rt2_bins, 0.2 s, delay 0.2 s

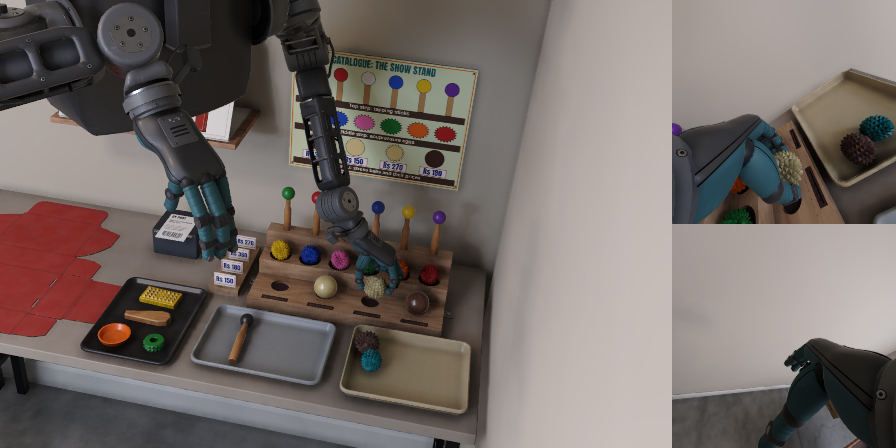R 422 -200 668, 0 0 -100, 100 0 0, 96, tips 15 -12 123, 21 106 124, 4 106 125, -13 107 122. L 142 459 105, 0 0 -100, -78 -63 0, 48, tips 16 -16 125, 21 -79 126, 4 -79 126, -10 -40 66. Base. Camera 1092 -641 1170, -60 60 -53, 68 73 7

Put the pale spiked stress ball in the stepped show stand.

0 128 128 128 128 128 128 0 128 128 128 128 128 128 128 128 128 128 128 128 125 130 119 128 128 127 167 128 128 128 128 128 128 128 128 128 128 128 128 128 128 128
